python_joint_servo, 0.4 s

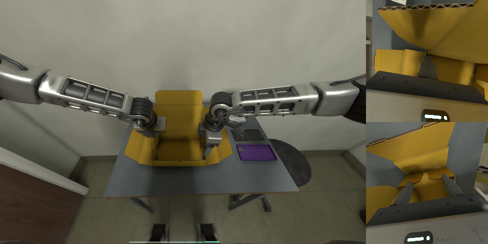R joints 86 34 -107 109 -99 69 -12, 388 -93 879, 2 8 -100, -100 2 -2, 74. L joints 98 31 -123 112 -118 59 -89, 444 117 882, 34 0 -94, -2 -100 0, 0. Torso joints 441. Base. Head 0 48. Camera 115 0 1313, 67 0 -74, 0 -100 0
right.servo_j([1.500, 0.593, -1.859, 1.904, -1.735, 1.201, -0.210])
right.gripper.move(0.074)
left.servo_j([1.702, 0.544, -2.142, 1.949, -2.055, 1.031, -1.561])
left.gripper.move(0.000)
torso.move(0.441)
base.move(0.000, 0.000, 0.000)
head.move(-0.001, 0.836)

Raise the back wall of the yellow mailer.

right.servo_j([1.479, 0.579, -1.871, 1.872, -1.736, 1.193, -0.225])
right.gripper.move(0.065)
left.servo_j([1.811, 0.750, -2.088, 2.047, -1.723, 1.031, -1.824])
left.gripper.move(0.028)
torso.move(0.440)
